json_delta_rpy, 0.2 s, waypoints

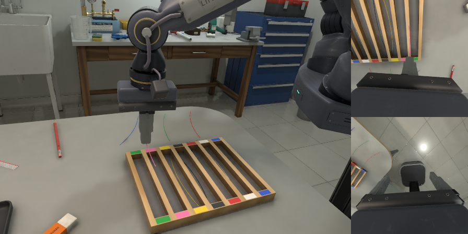R 444 31 1077, 0 0 -100, 0 -100 0, 110. L 523 512 870, 0 0 -100, 84 54 0, 0. Camera 336 927 1162, 25 -85 -47, -94 -32 8

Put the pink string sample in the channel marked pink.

{"right": {"position": {"x": 0.0, "y": -0.1, "z": 0.2}, "rotation": {"roll": 0.1, "pitch": -0.1, "yaw": 0.0}}, "left": {"position": {"x": -55.5, "y": 38.8, "z": -10.0}, "rotation": {"roll": -0.1, "pitch": 0.0, "yaw": 5.2}}}
